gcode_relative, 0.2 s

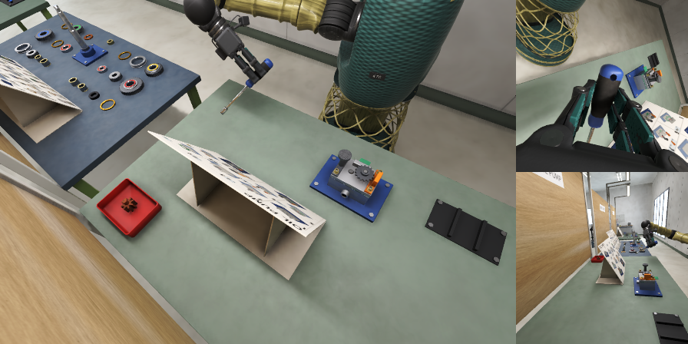R 539 -349 184, 0 69 -73, 75 48 45, 32. Base. Camera 1121 -19 674, -44 -29 -85, -43 90 -8

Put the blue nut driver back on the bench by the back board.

G91 G1 X-4.2 Y-42.8 Z-19.2 A-6.7 B-2.3 C6.4 S0.2
